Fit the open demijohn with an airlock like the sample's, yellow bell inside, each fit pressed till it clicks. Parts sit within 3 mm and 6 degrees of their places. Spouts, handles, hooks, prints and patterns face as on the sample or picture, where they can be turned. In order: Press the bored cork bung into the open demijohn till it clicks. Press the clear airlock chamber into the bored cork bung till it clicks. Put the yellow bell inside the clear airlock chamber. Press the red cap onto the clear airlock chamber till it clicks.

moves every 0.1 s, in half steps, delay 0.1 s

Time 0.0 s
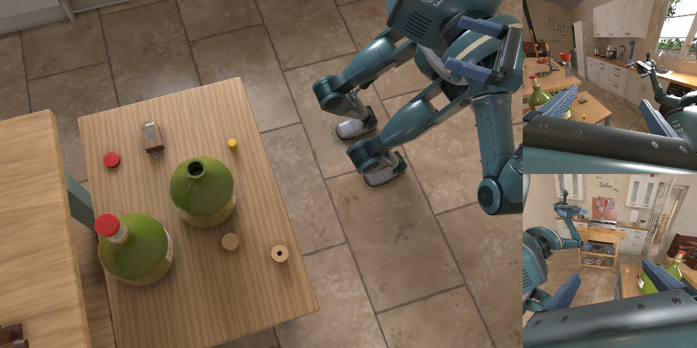C568 R511679465535512407413467463110e522736540 L589664387409508540541516590110e636727333

hold
B504501504
B514504514
B529508528
B542512542
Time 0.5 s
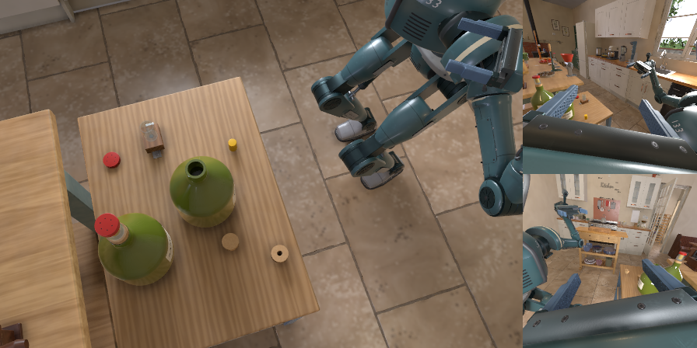C568 R509678460537512408414466461110e519736538 L589663385408508538539516591110e637727332

B552515552
B557517558
B560517560
B557517558
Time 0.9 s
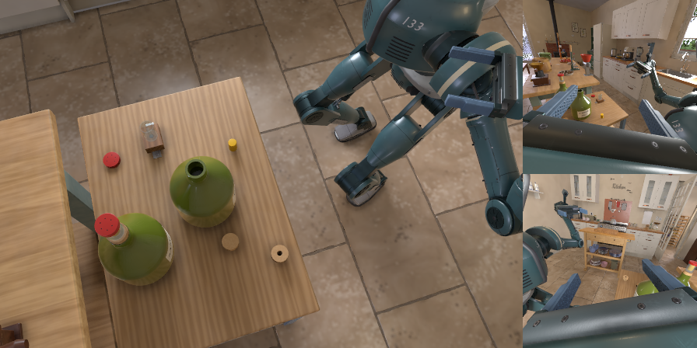C568 R493679428550512415421467449110e494736509 L584664366403508524524516596110e639727323

B551515552
B541512542
B528508529
B514504514
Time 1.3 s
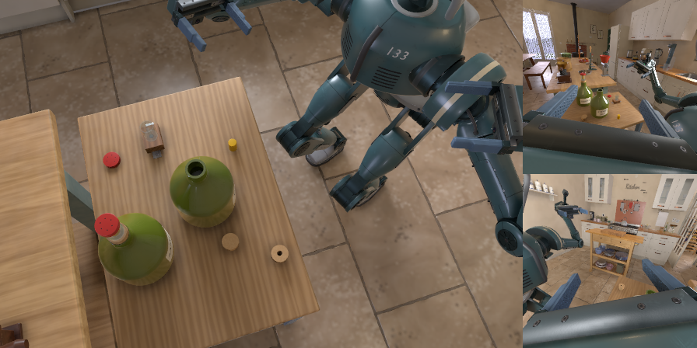C568 R484679397562512423429467438110e472736475 L582664348401508510511515598110e643727313

hold
hold
hold
hold
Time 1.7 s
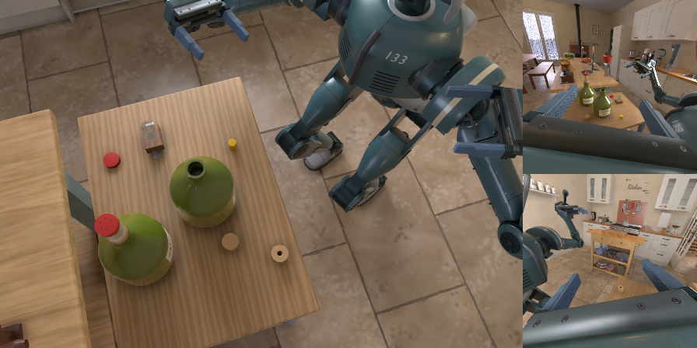C568 R483679394563512423430467437110e469736469 L582663346401508508510516598110e644727311

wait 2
E496502
E477510
E449521
E426531
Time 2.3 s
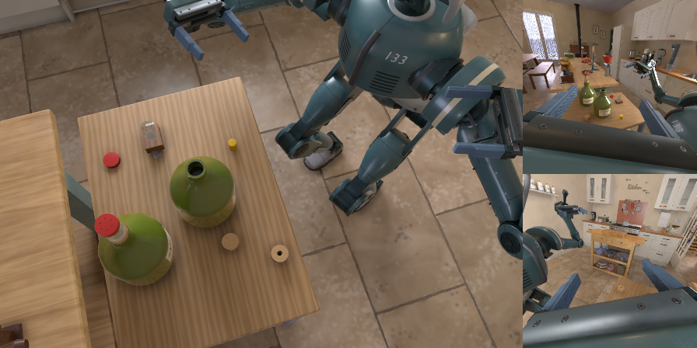C568 R483679394563512423430467437110e469736469 L582664346401508508510516598110e644727311

E423532
E443524
hold
hold
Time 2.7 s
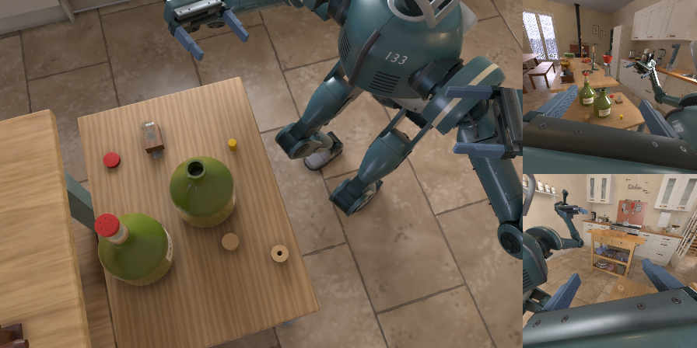C568 R483679394563512423430467437110e469736469 L582664346401508508510516598110e644727311

hold
hold
hold
hold
R491512499503506499464 L493500478501498496470
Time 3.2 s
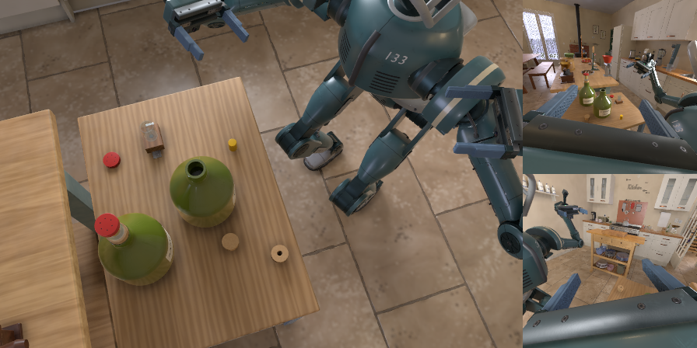C568 R483679394563512423430467437110e469736469 L582664346401508508510516598110e644727311

R481528497507514497500 L485502454501496491500
R466546497513522494500 L471512428503494485500
R457556495516526494500 L461524411506492480500
R451564494518530495500 L450544409506490477500
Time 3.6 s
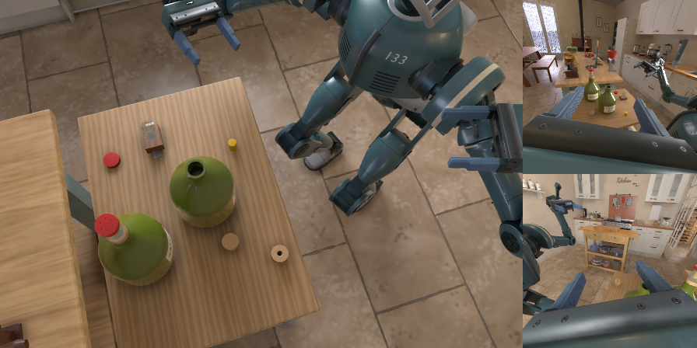C568 R478685393554516418422472443086e470738474 L578665336401515506508513599085e645727311

R451568494519534493500 L443560416504490476500
R450568495519534493500 L440574431506490477500
R449568497519534493500 L437586443506490477500
R449568497519532493500 L435594457503492481500
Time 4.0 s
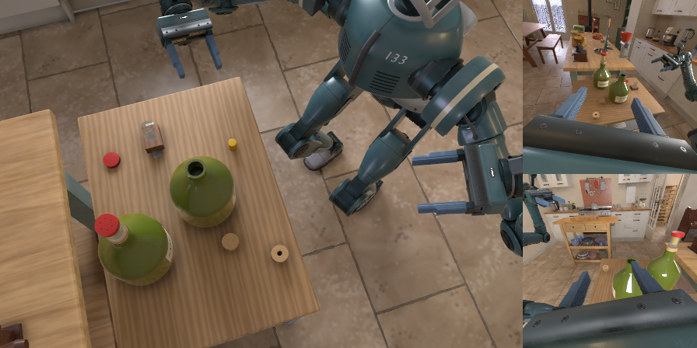C568 R468699392535525410410483460074e473741484 L566678319405532501503508600080e646729313

R449570497519532493500e515506532 L436598467502492482500
R451570498519532493500e514506526 L439598476504492483500
R448570499519534493500 L440602481504494483500
R450568500519534493500 L441602487503494485500
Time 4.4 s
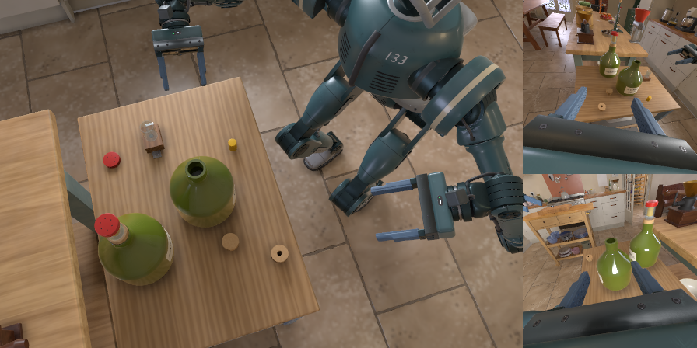C568 R457714392515536408402492481074e477742491 L553698313410544497499505600080e646735315

R450570500519534493500 L442604490503494485500
R451568501519532493500 L443602491504492483500
R450570500519532493500 L442604493504492483500e474518499
R450570500520534492500 L442602493504492483500e465526498
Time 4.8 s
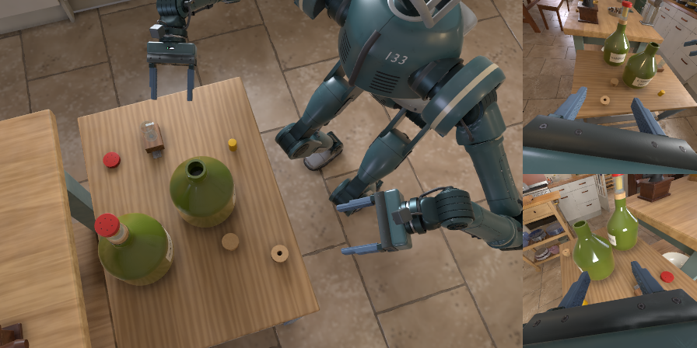C568 R447728391495548412400498504074e478742496 L541720311416554495495503600080e645738316

R451570501520534492500 L442604493504494483500e454532500
R453568502519532493500 L443602491502494482500
R453568502521532495500 L444602494502494482500
R453566505519532493500 L446600495504494483500
